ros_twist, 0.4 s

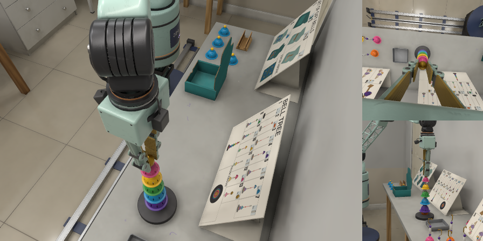R 465 -904 324, 0 0 -100, 7 100 0, 28. Base. Camera 679 -1186 935, -24 55 -80, 92 39 -1

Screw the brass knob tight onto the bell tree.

twist: {linear: {x: 0.001, y: -0.001, z: -0.001}, angular: {x: 0.00, y: 0.00, z: -1.55}}
gripper: {position: 0.019}
cmd_vel: {linear: {x: 0.000, y: 0.000}, angular: {z: 0.000}}
